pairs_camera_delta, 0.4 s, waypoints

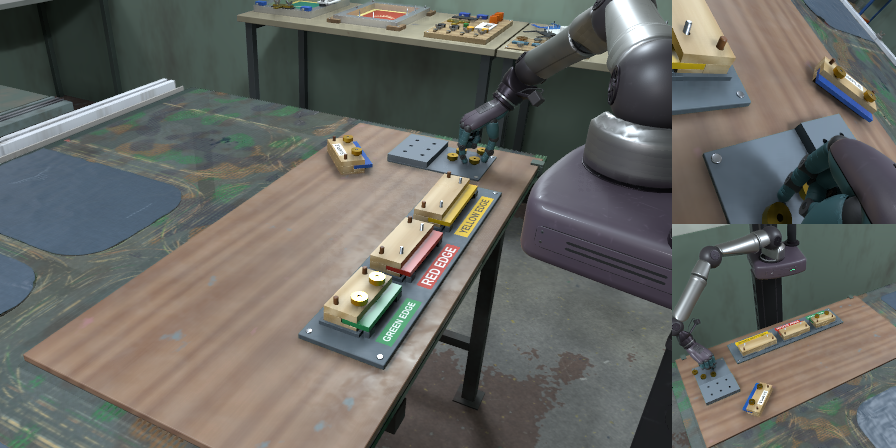R 327 -156 1448, -1 87 49, -99 5 -11, 19, tips 14 23 124, 15 70 126, 7 44 74, -10 41 66, -22 39 60. Base. Camera 602, 1 -87 -50

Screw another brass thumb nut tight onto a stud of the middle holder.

position x=+0 y=+0 z=+0 grip=-12 thumb thumb_x=+1 thumb_y=+8 thumb_z=+1 index index_x=+0 index_y=-10 index_z=+0 middle middle_x=+0 middle_y=+0 middle_z=-1 ring ring_x=+0 ring_y=+0 ring_z=-1 little little_x=+0 little_y=+0 little_z=+0 | base forward=+0 left=+0 turn_left=+0.0
